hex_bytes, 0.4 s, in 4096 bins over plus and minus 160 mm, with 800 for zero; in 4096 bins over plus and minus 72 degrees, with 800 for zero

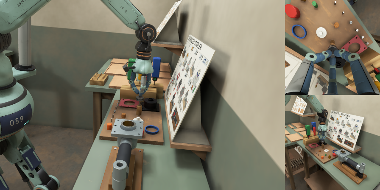R 18 337 891, -1 100 0, -19 0 98, 8, tips 0 -11 146, 11 6 146, -11 6 146. Base. Camera 466, 3 37 93, 100 -8 0

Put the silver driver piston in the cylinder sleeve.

87F6765AC800800800FFF800800800800800800800800800800800800
